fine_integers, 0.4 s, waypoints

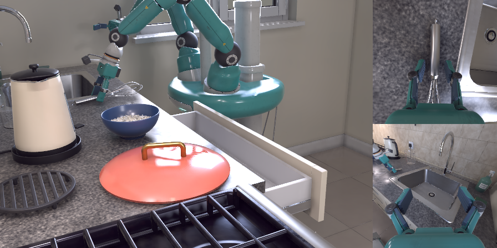R 427 -389 1116, 84 54 -7, 55 -81 20, 96. L 592 135 933, 42 -9 -90, 10 -98 14, 44. Camera 903 1650 1339, -38 -86 -33, -91 42 -5
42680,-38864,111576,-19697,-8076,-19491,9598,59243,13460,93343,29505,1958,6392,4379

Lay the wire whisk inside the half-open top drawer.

42692,-38868,111570,-19694,-8077,-19497,9600,59129,13437,93286,29506,1944,6393,27
